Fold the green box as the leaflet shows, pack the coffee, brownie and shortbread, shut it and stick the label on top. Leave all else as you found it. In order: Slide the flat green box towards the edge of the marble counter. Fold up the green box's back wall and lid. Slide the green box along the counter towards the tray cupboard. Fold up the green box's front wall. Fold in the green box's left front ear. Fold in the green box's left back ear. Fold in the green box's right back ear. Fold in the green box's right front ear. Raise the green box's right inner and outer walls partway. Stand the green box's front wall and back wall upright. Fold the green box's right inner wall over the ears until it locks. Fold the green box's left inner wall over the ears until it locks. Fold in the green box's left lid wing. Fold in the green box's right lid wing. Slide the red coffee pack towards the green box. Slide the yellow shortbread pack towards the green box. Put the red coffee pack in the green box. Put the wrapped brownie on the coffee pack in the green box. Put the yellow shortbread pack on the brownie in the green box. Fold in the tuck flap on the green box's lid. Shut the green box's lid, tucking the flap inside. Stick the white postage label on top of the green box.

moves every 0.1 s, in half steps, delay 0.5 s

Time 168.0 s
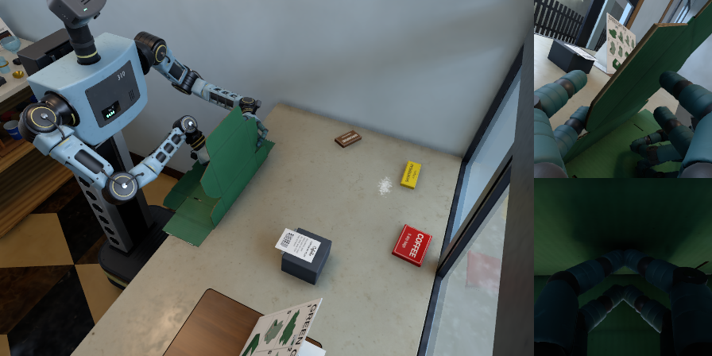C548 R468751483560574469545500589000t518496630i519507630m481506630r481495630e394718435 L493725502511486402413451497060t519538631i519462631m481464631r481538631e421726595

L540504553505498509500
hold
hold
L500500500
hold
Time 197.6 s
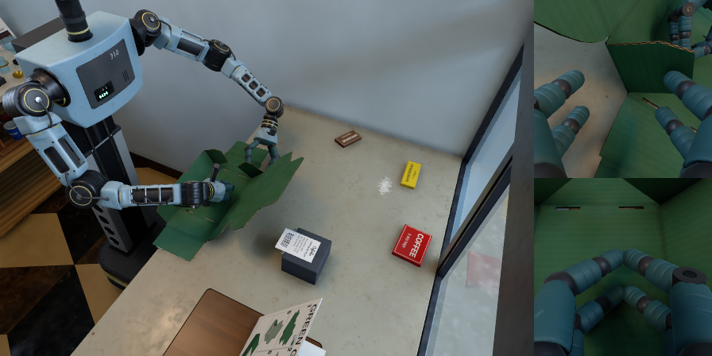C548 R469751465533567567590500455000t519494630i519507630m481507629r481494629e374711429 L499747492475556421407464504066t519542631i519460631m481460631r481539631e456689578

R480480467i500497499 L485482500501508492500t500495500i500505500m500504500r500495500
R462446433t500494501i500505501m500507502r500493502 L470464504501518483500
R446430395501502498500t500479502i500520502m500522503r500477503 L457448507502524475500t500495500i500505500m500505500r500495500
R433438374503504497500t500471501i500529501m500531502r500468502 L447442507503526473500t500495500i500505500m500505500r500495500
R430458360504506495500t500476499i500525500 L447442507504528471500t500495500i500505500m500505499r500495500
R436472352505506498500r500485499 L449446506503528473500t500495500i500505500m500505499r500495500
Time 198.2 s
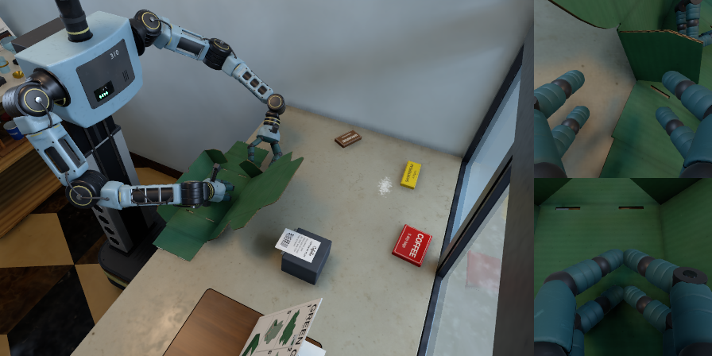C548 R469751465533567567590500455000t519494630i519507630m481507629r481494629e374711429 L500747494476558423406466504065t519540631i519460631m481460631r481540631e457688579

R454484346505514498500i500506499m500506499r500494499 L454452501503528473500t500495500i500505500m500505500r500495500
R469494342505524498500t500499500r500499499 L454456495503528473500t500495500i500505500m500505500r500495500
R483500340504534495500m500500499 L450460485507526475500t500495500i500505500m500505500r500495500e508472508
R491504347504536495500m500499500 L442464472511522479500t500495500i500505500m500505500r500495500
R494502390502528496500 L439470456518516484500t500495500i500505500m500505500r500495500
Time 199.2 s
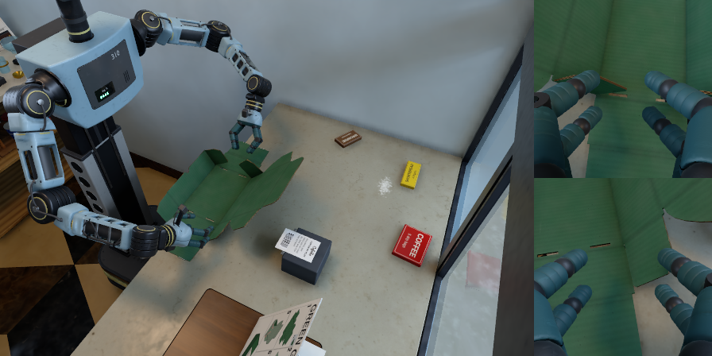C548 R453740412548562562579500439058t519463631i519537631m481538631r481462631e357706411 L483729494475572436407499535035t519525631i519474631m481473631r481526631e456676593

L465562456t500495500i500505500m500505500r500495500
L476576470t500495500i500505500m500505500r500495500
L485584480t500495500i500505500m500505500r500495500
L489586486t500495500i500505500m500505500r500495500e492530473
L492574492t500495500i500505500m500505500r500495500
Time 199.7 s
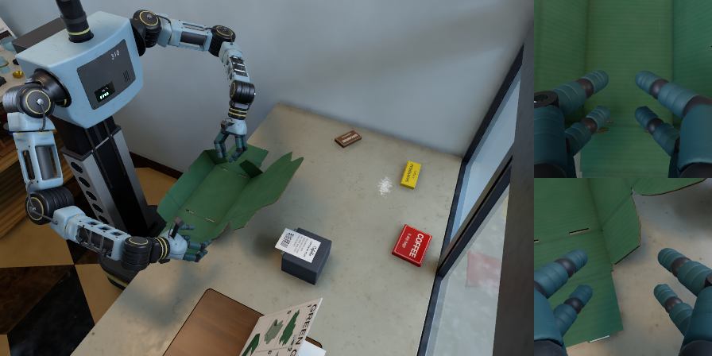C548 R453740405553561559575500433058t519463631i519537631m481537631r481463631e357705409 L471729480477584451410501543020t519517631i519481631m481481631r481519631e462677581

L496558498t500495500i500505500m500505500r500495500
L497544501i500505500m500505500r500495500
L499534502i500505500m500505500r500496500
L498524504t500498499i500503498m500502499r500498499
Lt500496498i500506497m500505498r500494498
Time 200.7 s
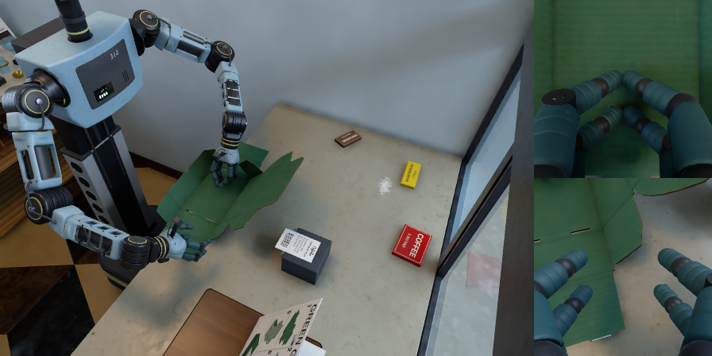C548 R452740405553561559575500434058t519463631i519537631m481537631r481463631e357705409 L465751472478586455411501545000t519506631i519492632m481492631r481507631e461686570

hold
R506502501 Lt500497499i500505498
R508502501
Lt500497498
R506500501
hold
Lt500498499
L500524504i500504498
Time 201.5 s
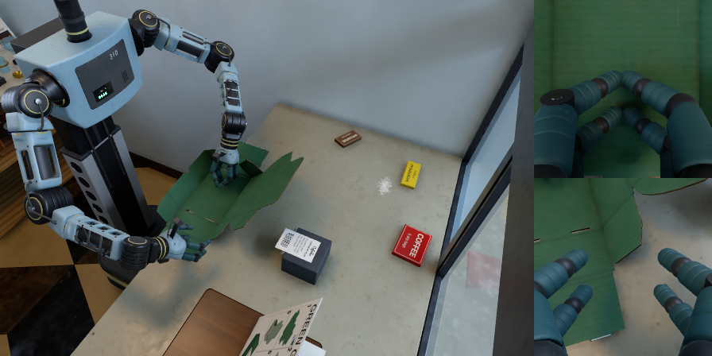C548 R453740405553561559575500433058t519463631i519537631m481537631r481463631e357705409 L465752472479587455411501545000t519505631i519492631m481492630r481507630e461686569

R504502500t500497500i500503500m500503500r500497500
R534514482500506500500
R573530462503514499500
R607544445503524497500
R621550444502528496500
R610544487499522497500
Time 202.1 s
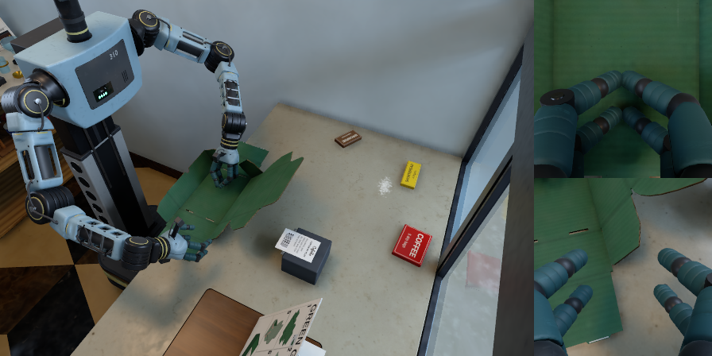C548 R453740405553561559575500434058t519463631i519537631m481537631r481463631e358705409 L465752472479587455411501545000t519505631i519492631m481492630r481507630e461686569

R591534542500512500500
R530520570503506508500
R461506568507502518500
R417494564513500525500 Lt500498499
R410486570514500528500
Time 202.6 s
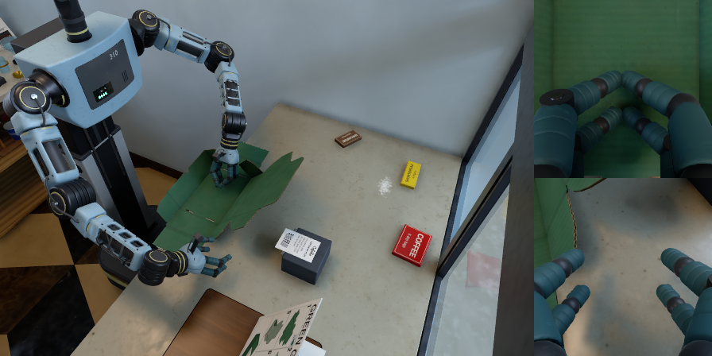C548 R470747396561559554566500425063t519460631i519540631m481540631r481460631e375699410 L465752472479587455411501545000t519505631i519492631m481492630r481507630e461686569

R432492575519498526500e429530502
R463490573522498519500t499495500
R490484561526498516500t500496500
R509486554527498514500 Lt500498499
R520490548526500511500
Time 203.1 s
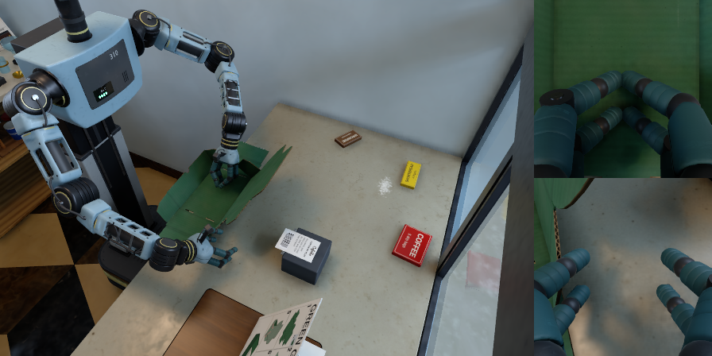C548 R469748407557562554562510422058t519465631i519540631m481540631r481460631e374703414 L465752472478587455411501545000t519505631i519492631m481492630r481507630e461686569

R526496544521500507500t500501500i500497500m500497500r500503500 Li500503498
R529502539518502504500t500504500i500495500m500495500r500506500
R528504536516502503500t500508499i500488499m500488499r500512499
R525506528513502499500t500513499i500482498m500482498r500518498
R522506525508502497500t500513498i500482497m500481497r500518497
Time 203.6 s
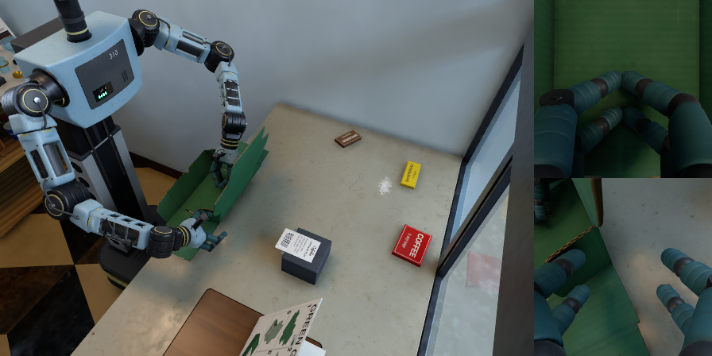C548 R463746421548559565560531427063t518460631i519540631m481540631r481460631e366707415 L465752472479587455411501545000t519505631i519492631m481492630r481507630e461686569

R518506519507502494500t500500501i500503501m500502501r500497501
R516504518505502493500t500498502i500504502m500506502r500494502
R513506515505502493500t500496502i500506502
R510506511503502493500t500501500i500499500m500500501r500500501
R509506510502502495500t500504499i500493499m500493499r500506499
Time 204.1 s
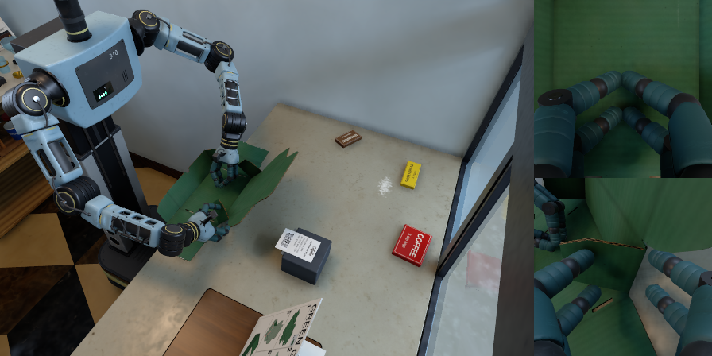C548 R468746429547551571559542431039t518471630i519526630m481526630r481474630e373707419 L465752472479587455411501545000t519505631i519492630m481492630r481507630e461686569

R507506510503502497500t500509498i500486497m500486497r500513497
R509504510t500511497i500482495m500483495r500517495
R509504510503500503500i500484495
R509502510t500510497i500485495m500486495r500513496
R507502510t500509498i500491497m500488496
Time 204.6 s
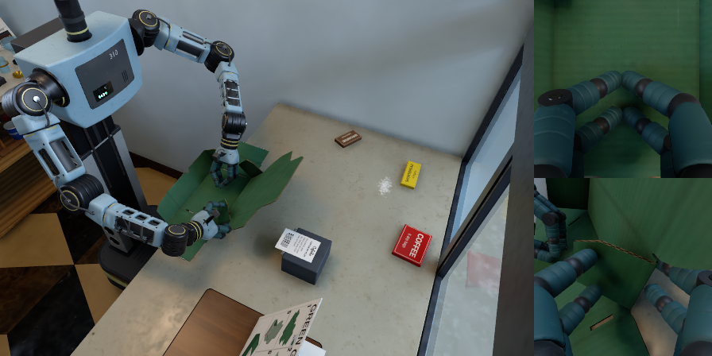C548 R470747432551546573560542432041t518471631i519529631m481528631r481472631e374708422 L465752472479587455411501545000t519505631i519492630m481492630r481507630e461686569

R506502511501500503500i500495499
R506502511t500507499i500495500m500488496r500507498
R506500511i500495500m500487496r500507498
R506500511i500494499m500486495
R505500513i500493497m500485494
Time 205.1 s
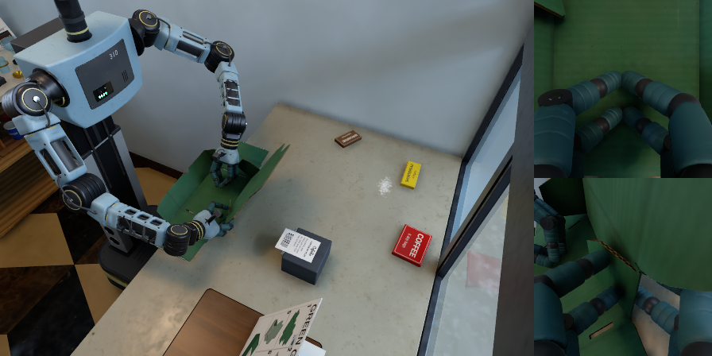C548 R472747433551545573559543432010t518484628i519510627m481512628r481491626e375708423 L465752472478587455411501545000t519505631i519492630m481492630r481507630e461686569

R502500514i500492497
L500524504499500502500
R503500512t500502499i500493497m500486494
R503500508t500501500i500497499m500494498r500502500
R501500503t500499500i500501500m500501500r500499500
R499500497t500497500i500503500m500502500r500497500
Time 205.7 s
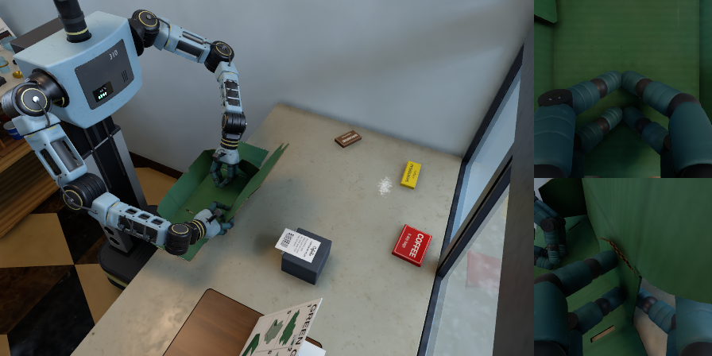C548 R472747434551545573559544432004t518489628i519509628m481512629r481495626e376708423 L465752472479587456411501545000t519505631i519492630m481492630r481507630e461686569

R495500491500500500500t500495500i500504500m500504499r500495500
R493500486499500497500t500483502i500518501m500515500r500479503
R490500483497500497500t500469503i500531502m500528501r500470505
R491500481494500499500t500468501m500523501r500473504
R490498483493498506500t500484501i500514501m500513501
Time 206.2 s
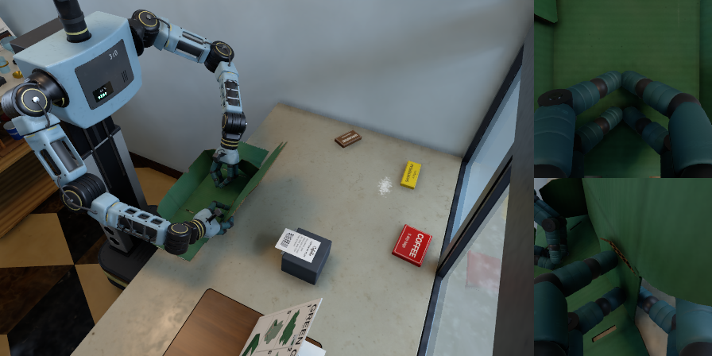C548 R472747434551545573559544432005t518489628i519510628m481514629r481495626e375708423 L465752472479587456410501545000t519505631i519492630m481492630r481507630e461686569

R487496481490498509500t500499500m500503500r500491501
R480494476486496511500t500505501
R473498453482496507500i500499500
R469504427479496504500
R477506433483498499500
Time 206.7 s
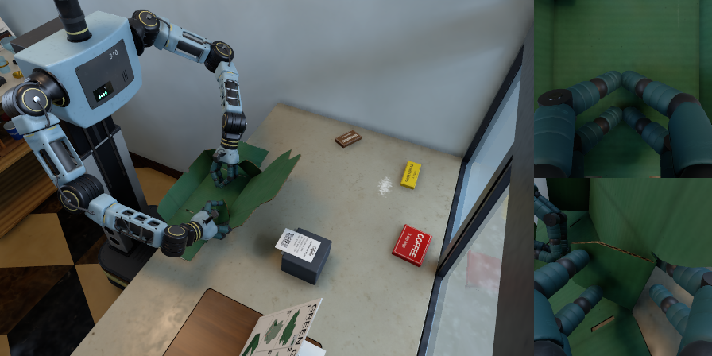C548 R470747432551545573560542432061t518459631i519536631m481537631r481469630e373708422 L465752472479587455410501545000t519505631i519492630m481492630r481507630e461686569

R487506459t500502500
hold
hold
hold
hold
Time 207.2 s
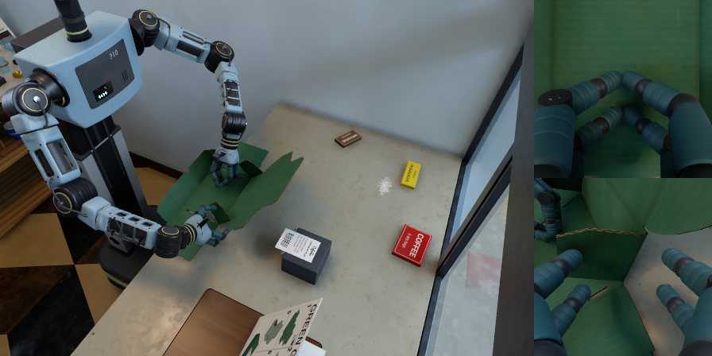C548 R465746423547555568559537429065t518458631i519540631m481540631r481461631e370707417 L465752472479587455410501545000t519505631i519492630m481492630r481507630e461686569

hold
R456498505493488490500
R409494508489476480500
R371490509484466471500
R359488512483462469500
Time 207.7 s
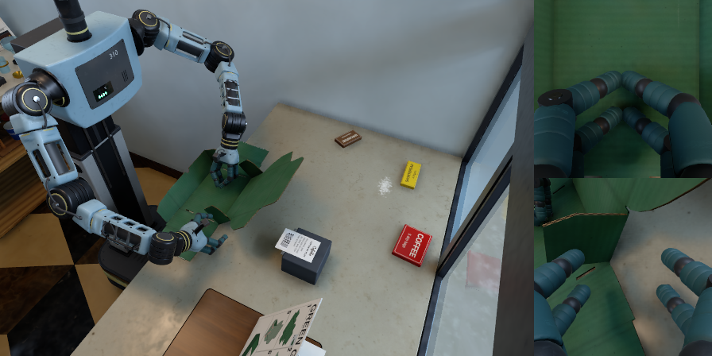C548 R463747418547558566560534427064t518460631i519540631m481540631r481461631e370706415 L465752472479587455410501545000t519505631i519492630m481492630r481507630e461686569

R358488514483460469500
R359492517485460469500
R363504527489468475500
R367516540492476483500
R374530554495486491500
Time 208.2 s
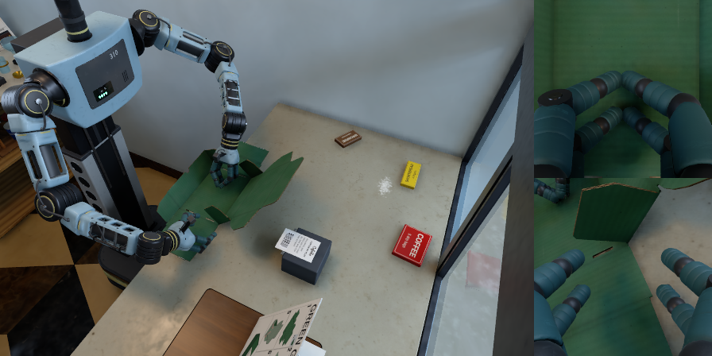C548 R451746419546557568569524432063t518460631i519540631m481540631r481460631e358709415 L465752472478587455410501545000t519505631i519492630m481492630r481507630e461686569

R380540565
R387546573
R402548579 Li500504499
R457540588
R518528589
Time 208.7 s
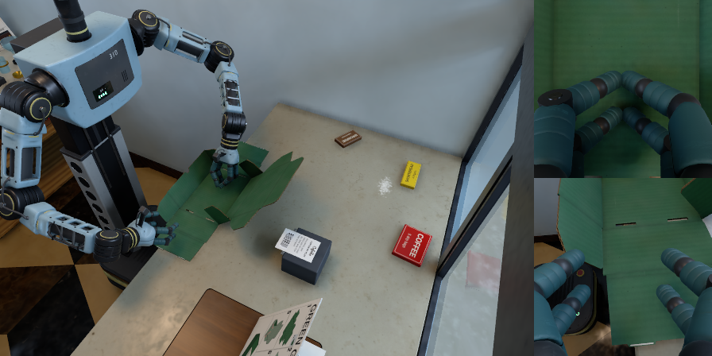C548 R421746423541556572586502449063t518460631i519540631m481540631r481460631e331708416 L465752472479587455410501545000t519505631i519492630m481492630r481507630e461686569

R561504555501498498500 Li500504498
R571482512498500495500
R572468479497500492500
R572464466495500491500
R575468469494500489500i500501500
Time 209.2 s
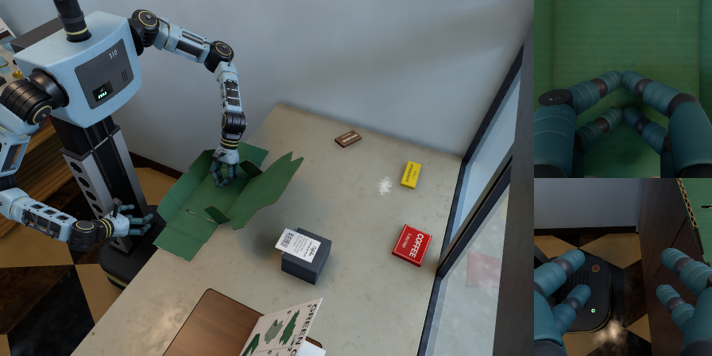C548 R399754438540556572588499452063t518460631i519540631m481540631r481460631e310704427 L465752472479587455410501545000t519505631i519492631m481492630r481507630e461686569

R575476478493500486500
R570482494489500480500
R563484510486500476500
R551486529486500472500i500503500
R539486541484498471500
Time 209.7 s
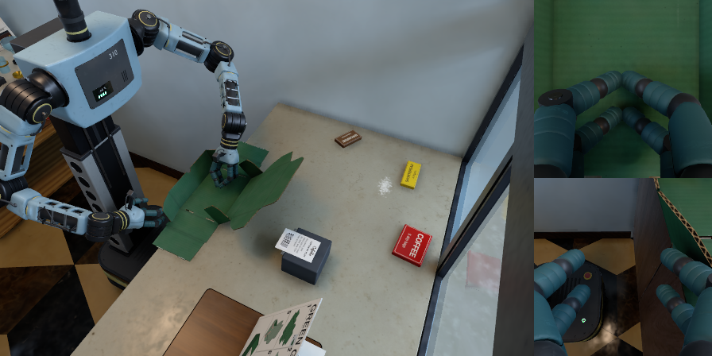C548 R412752442542556572588496452063t518460631i519539631m481540631r481460631e318708426 L465752472479587455410501544000t519505631i519492630m481492630r481507630e461686569

R527490547485498474500i500503500
R519494546488498477500i500501500m500499500
R514500543489498480500t500504500i500493500m500493500r500506500
R512502538491498481500t500509499i500486499m500487499r500513499
R510504533493498486500t500513498i500479497m500481497r500520497
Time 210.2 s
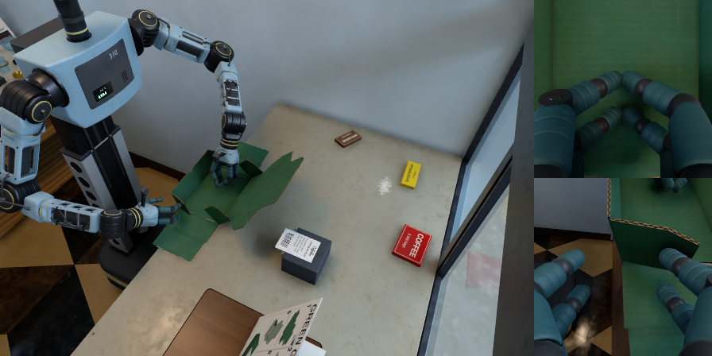C548 R425747441549554568586480454062t518460631i519539631m481540631r481460631e326712425 L465752472479587455410501544000t519505631i519492630m481492630r481507630e461686569

R509504528t500511498m500484497 Lt500499499
R509504524497500497500t500500501i500503501m500503501r500497501
R509502519t500496502i500509502r500491502
R507502514i500511502m500509502r500490502 Li500503499
Ri500508501r500496500
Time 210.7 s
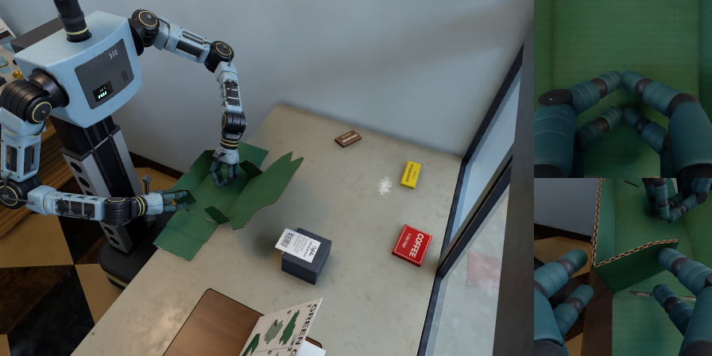C548 R429746450558551564582461458054t518464631i519535631m481534631r481465631e324713431 L465752472479587455410501545000t519505631i519492630m481492630r481507630e461686569

hold
hold
Ri500501500
Ri500499500
hold
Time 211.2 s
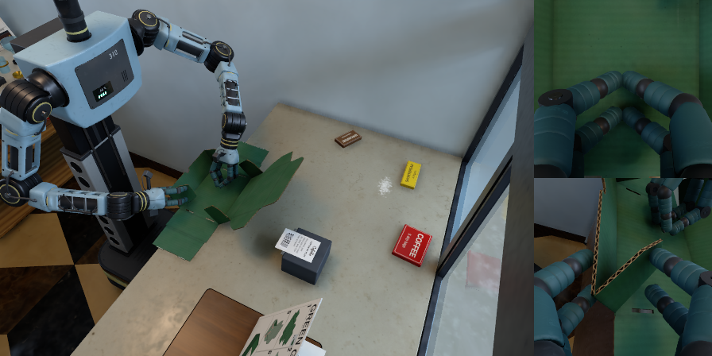C548 R430746455559550563580457459046t518468631i519531631m481530631r481469631e323714433 L465752472479587455410501545000t519506630i519492630m481492630r481507630e461686569

Ri500497499
R504504500
Ri500497499 Lt500498500
Ri500497500 Li500504499
Ri500497500 Lt500498499
hold
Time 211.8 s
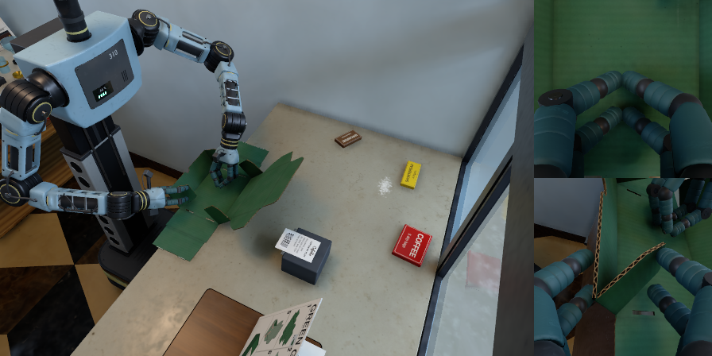C548 R430746455559550563580457459051t518468632i519536632m481531631r481468631e323714433 L465752472479587455410501545000t519506630i519492630m481492630r481507630e461686569

Ri500497500 Lt500498499i500504498
hold
R505502502t500503499i500497500m500497500r500503500
R506504507t500507499i500491499m500491499r500509499
R507504510498498499500t500506499i500492499
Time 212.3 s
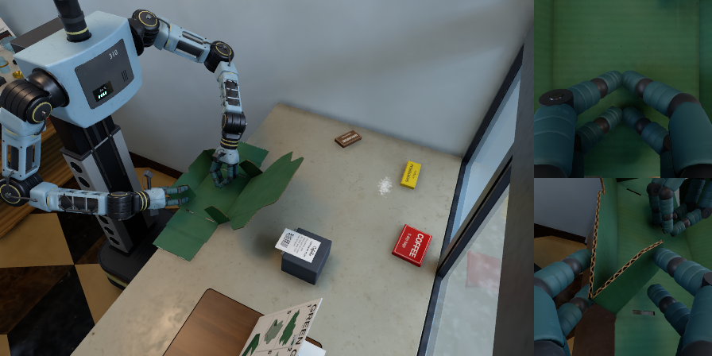C548 R430746455559550563580457459048t518468632i519533631m481531631r481468631e323714433 L465752472479587455410501545000t519505631i519492631m481492630r481507630e461686569

R507504510t500506499i500491499m500492499r500509499
R507504510499498497500t500508498i500491498m500492498r500508498
R504504511499500497500t500508498i500491498m500492498r500508498
R504504511499500497500t500506499i500494499m500495499r500505499
R504504511497500497500t500504500i500495499m500496500r500504500
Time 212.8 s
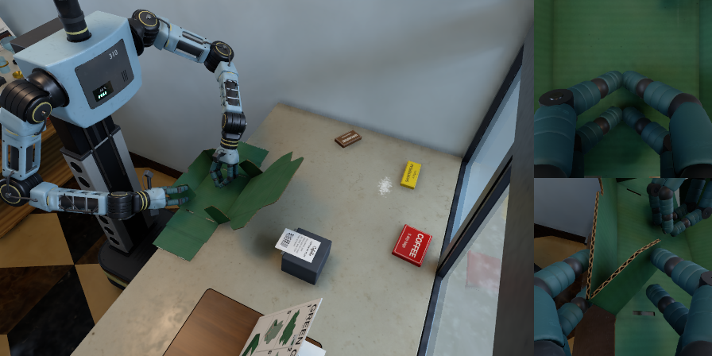C548 R430747455559550563580457459042t518471631i519530631m481528631r481471631e323714434 L465752472479587455410501545000t519506631i519493630m481492630r481507630e461686569

R507504510t500504500i500494499m500496499r500505499
R505504509t500505499i500493498m500494498r500506498
R506502507r500506498
Rt500506499i500493499m500493499r500508498 Li500503499
R507500503i500494499
